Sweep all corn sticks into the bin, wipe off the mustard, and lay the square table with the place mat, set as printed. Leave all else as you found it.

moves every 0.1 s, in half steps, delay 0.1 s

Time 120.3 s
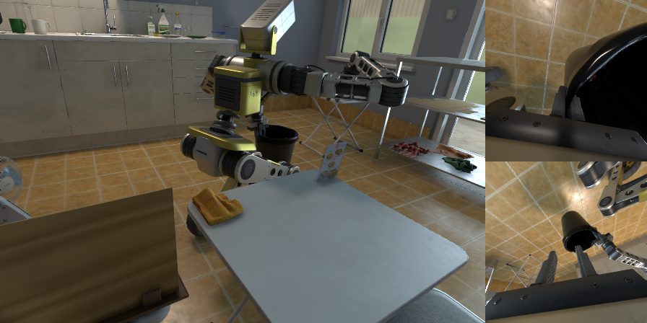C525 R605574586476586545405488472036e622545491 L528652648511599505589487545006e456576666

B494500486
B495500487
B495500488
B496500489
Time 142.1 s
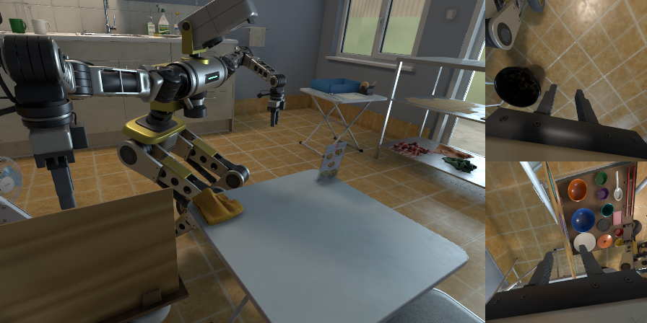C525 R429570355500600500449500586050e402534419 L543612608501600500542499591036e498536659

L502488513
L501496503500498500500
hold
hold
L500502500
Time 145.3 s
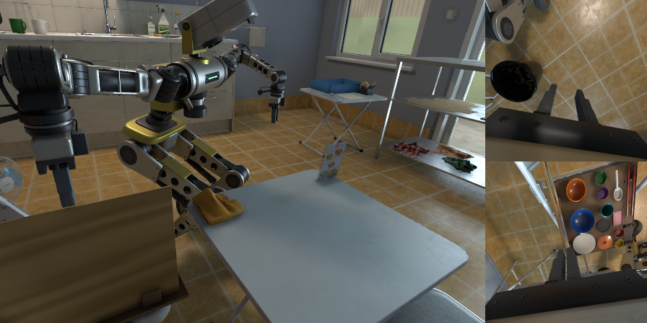C525 R428573356500600501450500587000e400533421 L544609610500600500535500594036e495533659

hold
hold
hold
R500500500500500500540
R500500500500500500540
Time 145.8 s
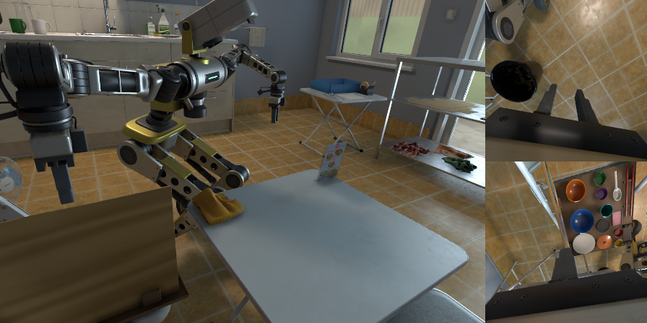C525 R428572356500600501450499587000e400533421 L544609610500600500535500594036e495533659

R500500500500500500533
hold
R500502500
R498510503
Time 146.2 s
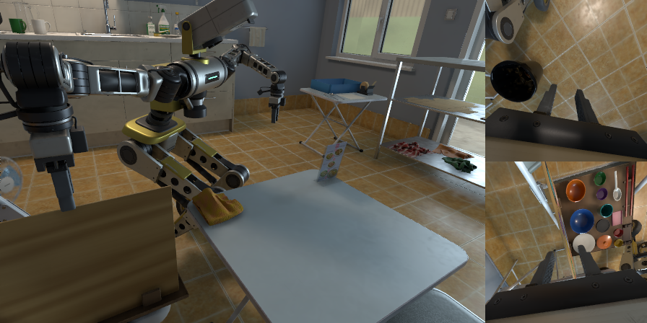C525 R428572356500600501450499587046e400533420 L544609610500600500535500594036e495533659

R497524505500498500500
R497542505
R498552503
R499542502
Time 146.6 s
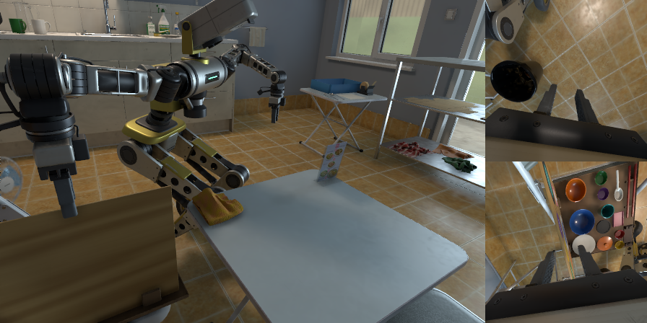C525 R428576357500600501449499586046e399533422 L544609610500600500535500594036e495533659

R500528500
R500514500
hold
hold
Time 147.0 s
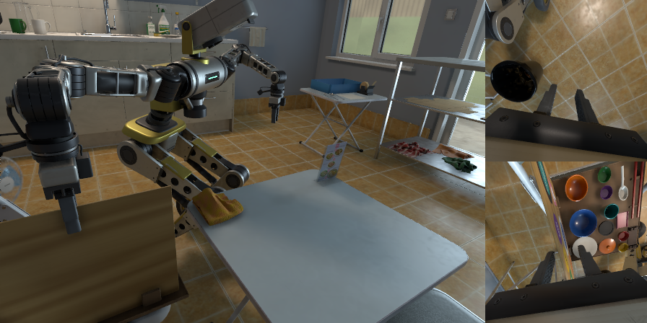C525 R428585357500600501449499586046e398534422 L544609610500600500535500594036e495533659

R500500500498500499460
R500500500498500499460
R500500500500500500469
hold
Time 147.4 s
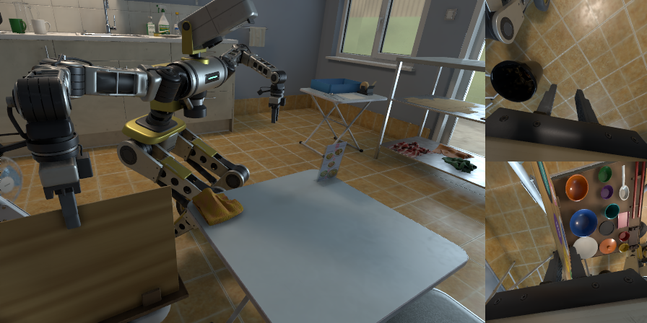C525 R428585357501600500450501586005e397533423 L544609610500600500535500594036e495533659

R498498503
R498488503
R498474503
R496456503
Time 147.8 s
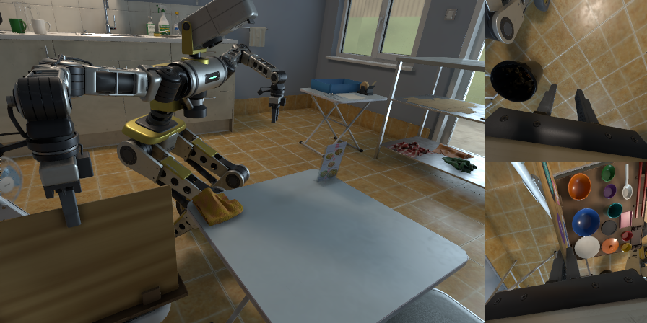C525 R428584357501600499449502586004e397533423 L544609610500600500535500594036e495533659

R498444503
R498452503
R499470502
R503486499
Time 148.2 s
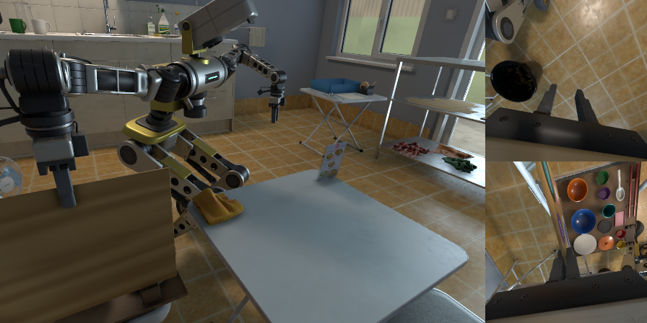C525 R427574357500600500450500586004e398532422 L544609610500600500535500594036e495533659

R500494500
hold
hold
R511486501500502500500
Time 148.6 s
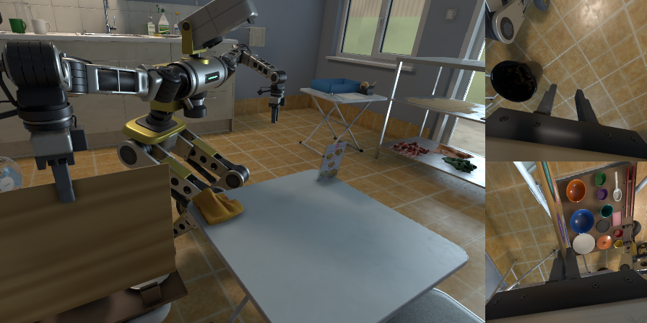C525 R428572357500600500450500586004e399532422 L544609610500600500535500594036e495533659

R525468505500506500500
R546446512500516500500e522490489
R562432521502524501500e533474486
R563436526507526504500e545480481
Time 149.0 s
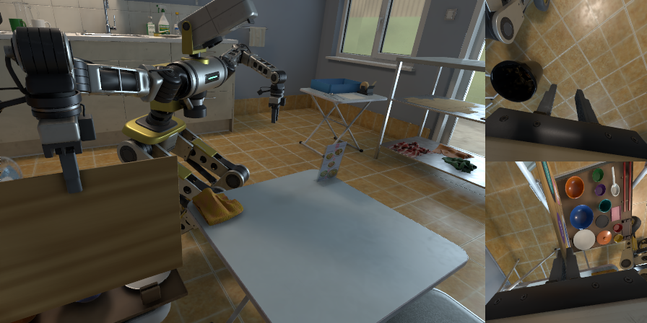C525 R433566358500600500455500589004e402532420 L544609610500600500535500594036e495533659

R557452529510526503500e542482482
R550460530511528501500e531468494
R560456540515536502500e536446502
R578458557524546502500e544436506
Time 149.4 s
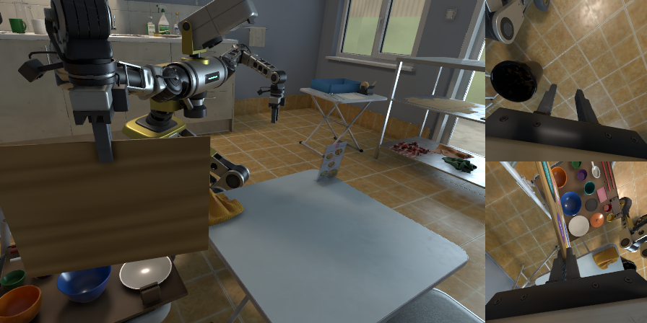C525 R444556364498600506472493596004e410526417 L544609610500600500535500594036e495533659

R589468570530554500500e543446505
R590478577530556499500e525470505
R590492580532556495500
R590504580533556491500
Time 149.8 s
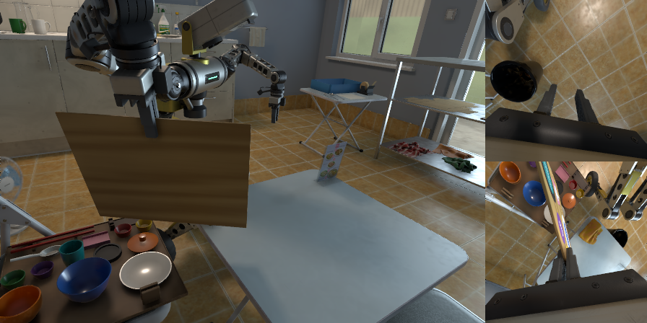C525 R461548377502597525507475597004e418516418 L544609610500600500535500594036e495533659

R591516578532556488500
R593522579529554484500e472542493
R596530579528550483500e471546495
R595534576524546481500e471542498
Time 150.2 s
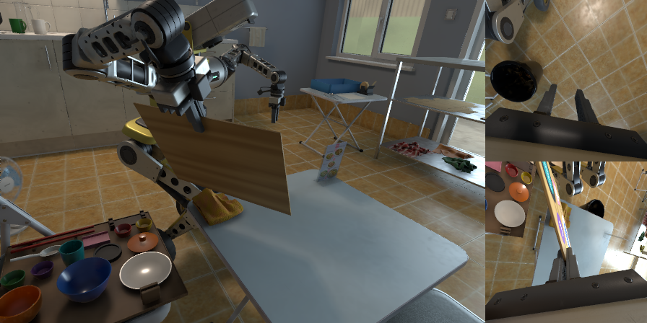C525 R480550394523588541542453577004e414522417 L544609610500600500535500594036e495533659

R596540570521542482500e479530500
R595544564518536480500e488518500
R594550561514530483500
R594552557511526484500
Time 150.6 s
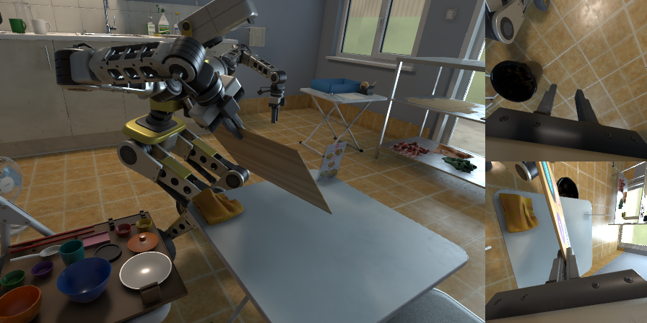C525 R503560411551575542558434548004e410528417 L544609610500600500535500594036e495533659

R585550549509518489500
R568540538505508491500
R560534529504504493500e553640479
R554534523e556630490
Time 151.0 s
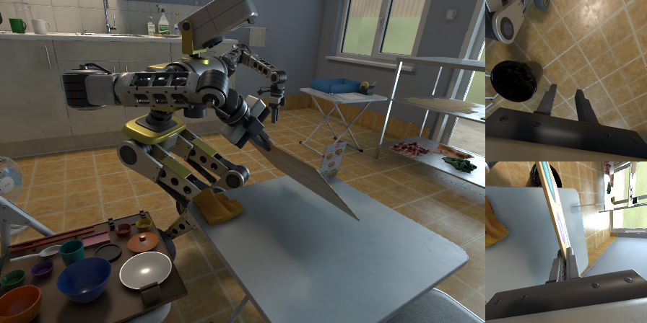C525 R521571422561569538559428536004e416540412 L544609610500600500535500594036e495533659

R547534522
R531534515
R513532505
R502524501501500498538
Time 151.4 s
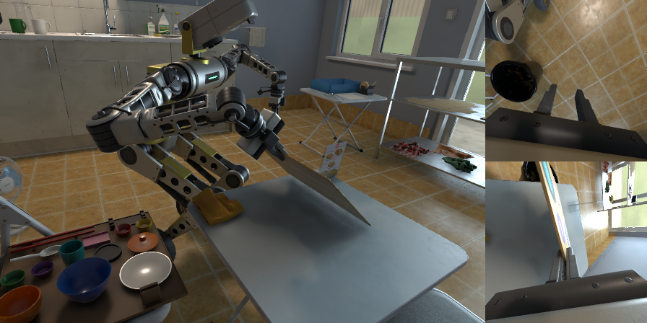C525 R530579426563568538558427535004e426560411 L544609610500600500535500594036e495533659

R500510500
R500504500
hold
R497506498
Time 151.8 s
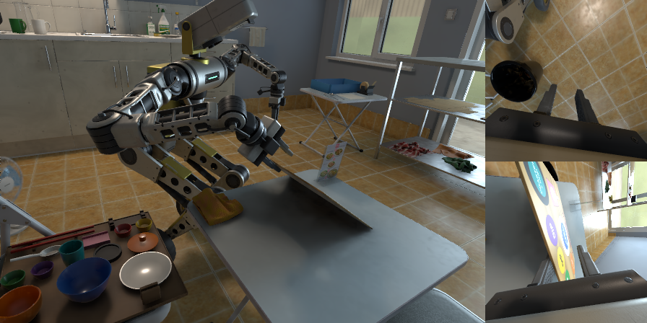C525 R530582426563567538558426534042e425561412 L544609610500600500535500594036e495533659

R490516494
R481534489
R470554483
R467568482
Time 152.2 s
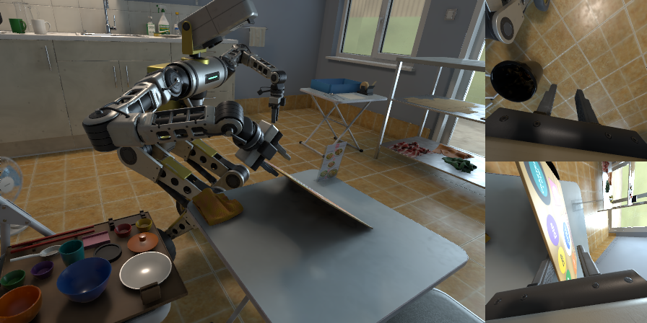C525 R528586425563567538558426534042e422559412 L544609610500600500535500594036e495533659

R470572481
R473574483e487456499
R476574486e496480500
R479570488e496516503
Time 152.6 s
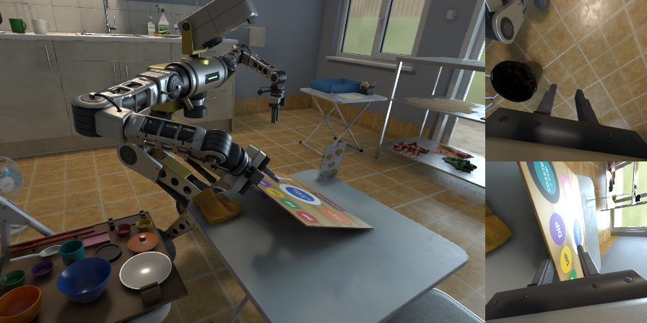C525 R522601421563567539557426534042e417550412 L544609610500600500535500594036e495534659

R486562492
R486548492500500500500
R479526488
R473514487
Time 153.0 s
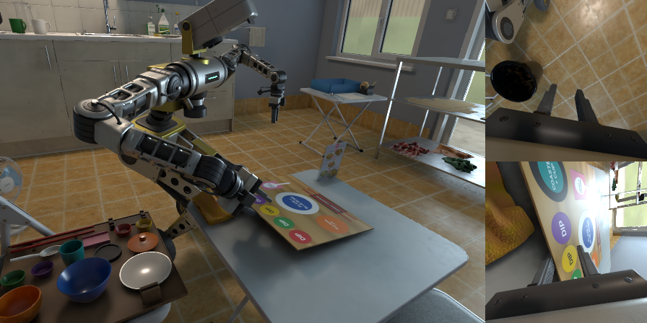C525 R518614419564567539557426534042e416555413 L544609610500600500535500594036e495533659

R469504482e514420492 Le501500498
R468494480498500503500e516420495
R470480476493500508500e508430502
R476474486491500516500e506440506
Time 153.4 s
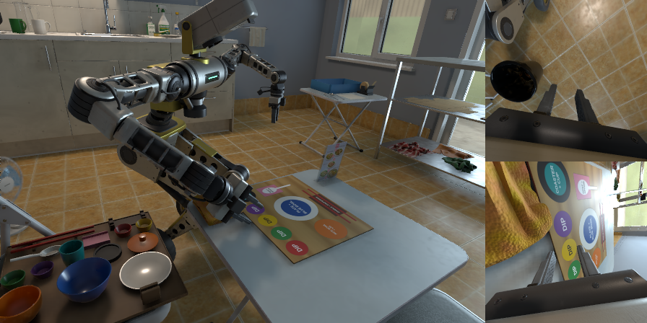C525 R512616415563568538558426535042e418541412 L544609610500600500535500594036e495533659

R482462492486500524500e511434509
R488456493483500530500e517430510
R490456494482500531500e521436512
R491462495484500528500e523444513
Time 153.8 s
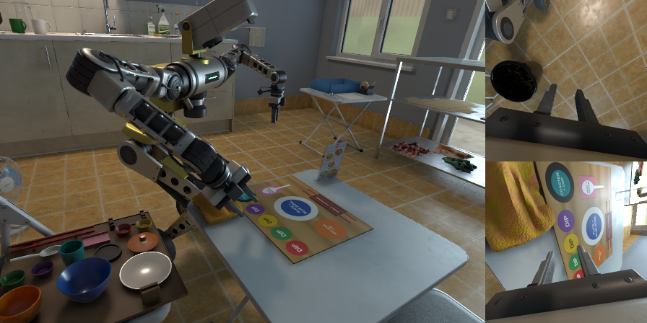C525 R507608412551580531569440541042e420526413 L544609610500600500535500594036e495533659

R493472496488500518500e521456512
R497484498494500510500
R498494499
hold
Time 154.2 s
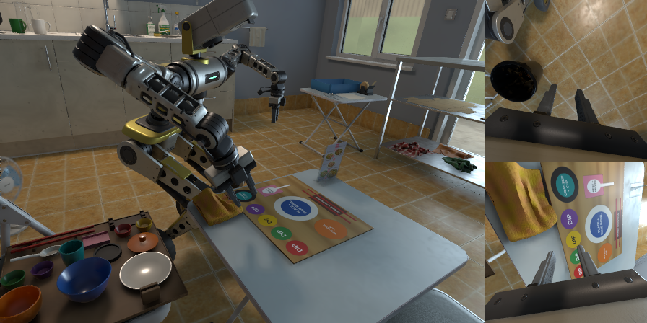C525 R506602411538589523577455546042e425517416 L544609610500600500535500594036e495533659

hold
hold
hold
R486500501497498501503
R464500503496498503512
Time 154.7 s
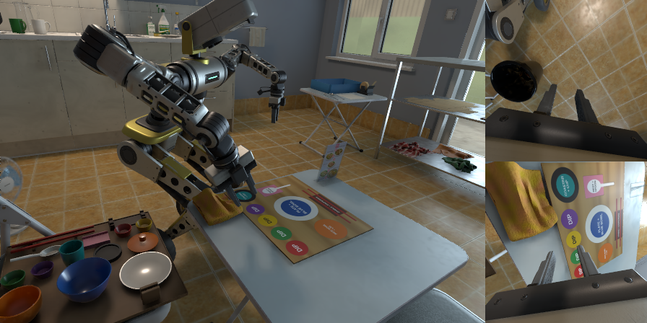C525 R506602411538590523577455546042e425517416 L544609610500600500535500594036e495533659

R433500501494496503500
R408504501491494504509e451460535
R392512497490494506500e452458542
R385522493489494508509e452466542
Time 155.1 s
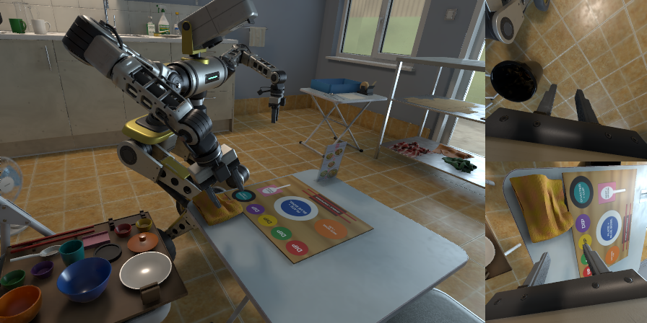C525 R493602411536591520576459550063e417511421 L544609610500600500535500594036e495533659

R382528487489494508500e454476538
R382526482489494508510e457482536
R383528476489494508500e459490532
R384528470489494508509
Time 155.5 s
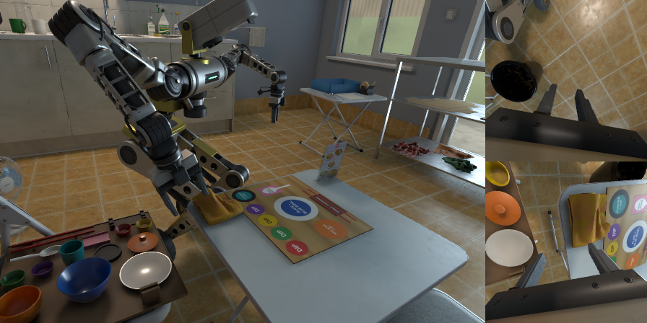C525 R468607409531594513576467557082e406506429 L544609610500600500535500594036e495533659

R386528462487496507500
R387526456487496507500
R392526451487494507500
R395526446487494507500
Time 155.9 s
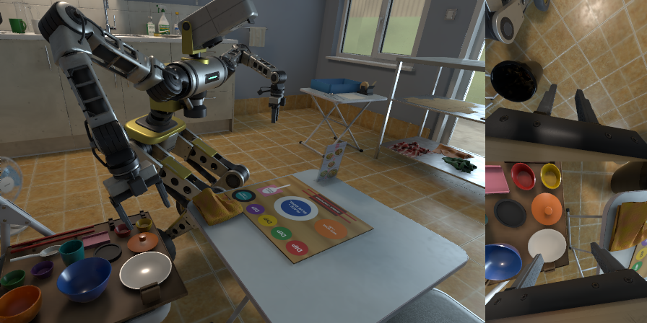C525 R443613401527596506575476562091e397507435 L544609610500600500535500594036e495533659

R399526439487494507500
R402528434487496507500e480536496
R406526427487496507500e485538489
R409524424487496507500
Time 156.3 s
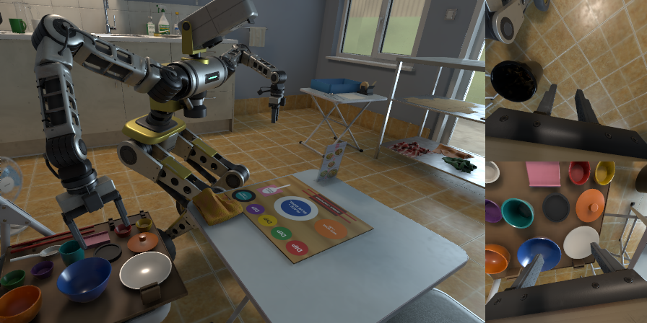C525 R423618390523597499573484567091e390514436 L544609610500600500535500594036e495533659

R412524419487496507500
R416526417488496505500
R425524417488496505500e496572479
R435520420488496505500e504572477
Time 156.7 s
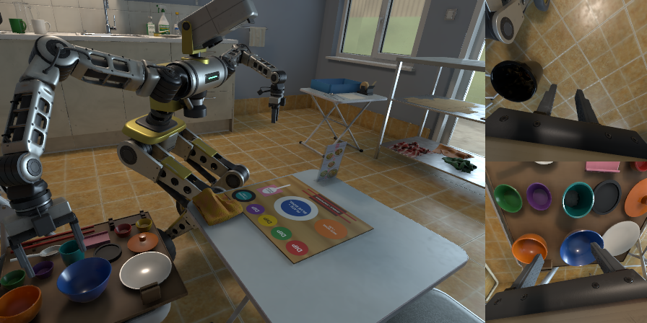C525 R402624370519598489571493570091e387526433 L544609610500600500535500594036e495533659

R453514440491498504500e507558479
R471508461495500502500e506540490
R487502482e503520495
R497500494e501506498
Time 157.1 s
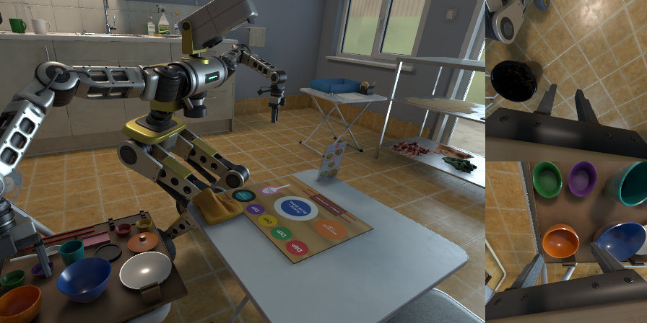C525 R391627358518597484570499572091e388539429 L544609610500600500535500594036e495533659

hold
hold
hold
R498512499
R497524496
